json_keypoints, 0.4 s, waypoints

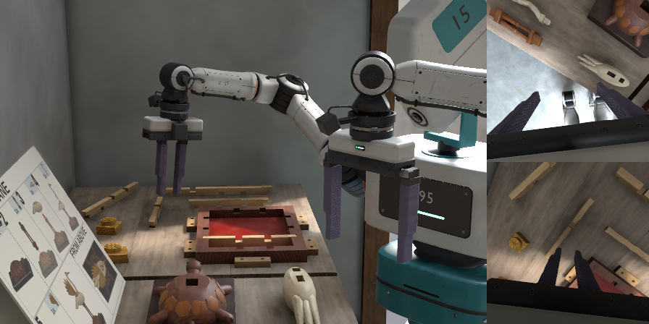R 297 -585 854, 11 -1 -99, -97 22 -11, 30. L 429 98 936, 0 0 -100, 0 -100 0, 128. Base. Camera 1332 816 1342, -65 -72 -24, -74 67 -1
{"right": {"points": [283.7, -583.9, 973.2, 321.1, -590.8, 856.7, 272.8, -579.7, 851.2]}, "left": {"points": [429.0, 98.4, 1056.1, 429.2, 24.2, 936.2, 429.1, 172.2, 935.9]}, "base": [0.0, 0.0, 0.000]}

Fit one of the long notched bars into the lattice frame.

{"right": {"points": [284.8, -697.1, 971.8, 317.9, -726.6, 857.5, 281.2, -694.0, 849.3]}, "left": {"points": [429.1, 98.4, 1055.9, 429.2, 24.3, 936.0, 429.2, 172.3, 935.9]}, "base": [-0.1, 0.0, 0.000]}
